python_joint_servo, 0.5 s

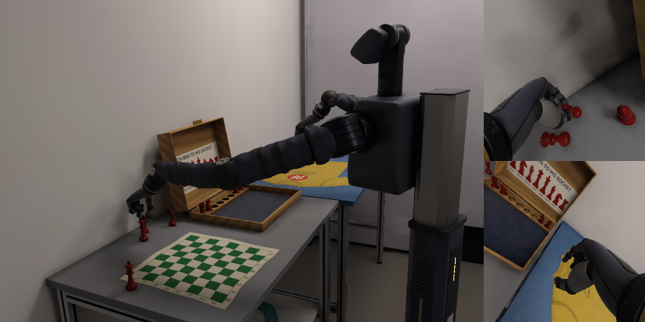R joints 73 59 -62 113 68 -74 32, 543 -223 223, -1 0 -100, 94 34 0, 22, tips 15 21 124, 15 73 125, 6 43 74, -10 40 66, -21 39 59. L joints 65 43 -62 45 55 -47 24, 724 484 55, 5 1 -100, -95 -32 -5, 5, tips 15 -32 124, 16 -60 125, 6 -44 68, -10 -40 60, -21 -41 54. Torso joints 682. Base. Camera -555 1191 608, 71 -67 -24, -69 -72 -4
right.servo_j([1.276, 1.026, -1.090, 1.979, 1.186, -1.285, 0.564])
right.gripper.move(0.022)
right.move_thumb(0.015, 0.021, 0.124)
right.move_index(0.015, 0.073, 0.125)
right.move_middle(0.006, 0.043, 0.074)
right.move_ring(-0.010, 0.040, 0.066)
right.move_little(-0.021, 0.039, 0.059)
left.servo_j([1.135, 0.747, -1.088, 0.782, 0.966, -0.815, 0.414])
left.gripper.move(0.005)
left.move_thumb(0.015, -0.032, 0.124)
left.move_index(0.016, -0.060, 0.125)
left.move_middle(0.006, -0.044, 0.068)
left.move_ring(-0.010, -0.040, 0.060)
left.move_little(-0.021, -0.041, 0.054)
torso.move(0.682)
base.move(0.000, 0.000, 0.000)

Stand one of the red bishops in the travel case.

right.servo_j([1.276, 1.026, -1.090, 1.980, 1.186, -1.285, 0.565])
right.move_index(0.015, 0.071, 0.125)
right.move_middle(0.006, 0.044, 0.074)
left.servo_j([1.201, 0.858, -1.132, 1.016, 0.957, -0.952, 0.536])
left.gripper.move(0.000)
left.move_thumb(0.018, -0.051, 0.118)
left.move_index(0.019, -0.043, 0.119)
left.move_middle(0.006, -0.044, 0.064)
left.move_ring(-0.010, -0.042, 0.056)
left.move_little(-0.021, -0.041, 0.051)
